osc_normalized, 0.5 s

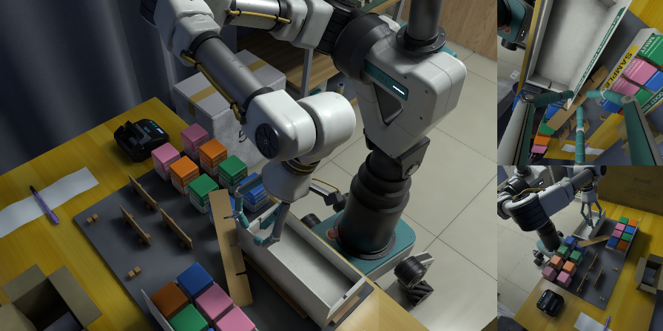R 463 59 140, 25 -17 -95, 97 11 23, 29, tips 0 -21 200, 18 10 199, -18 11 199. Base. Camera 708 423 822, -35 -56 -75, -84 54 -1

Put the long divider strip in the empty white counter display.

[0.041, -0.322, -0.013, -0.293, -0.466, -0.109, 0.67, 0.000, 0.000, 0.000, 0.000, 0.000, 0.000, 0.000, 0.000, 0.000, 0.000, 0.000, 0.000]
